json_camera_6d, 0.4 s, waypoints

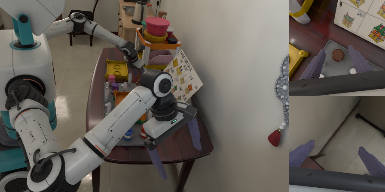R 106 183 659, 30 83 47, -78 50 -38, 128. L -24 -130 1453, 25 52 82, 71 47 -52, 66. Base. Camera 1626, 12 -81 -58
{"right": {"position": [0.106, 0.183, 0.659], "rotation": [0.548, 0.254, -0.797, -0.781, 0.496, -0.379], "gripper": 0.128}, "left": {"position": [-0.024, -0.130, 1.453], "rotation": [0.659, -0.708, 0.254, 0.710, 0.474, -0.521], "gripper": 0.066}, "base": [0.000, 0.000, 0.000]}

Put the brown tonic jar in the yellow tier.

{"right": {"position": [0.106, 0.184, 0.659], "rotation": [0.548, 0.254, -0.797, -0.781, 0.496, -0.379], "gripper": 0.128}, "left": {"position": [-0.032, -0.073, 1.494], "rotation": [0.661, -0.707, 0.251, 0.707, 0.475, -0.524], "gripper": 0.066}, "base": [0.000, 0.000, 0.000]}
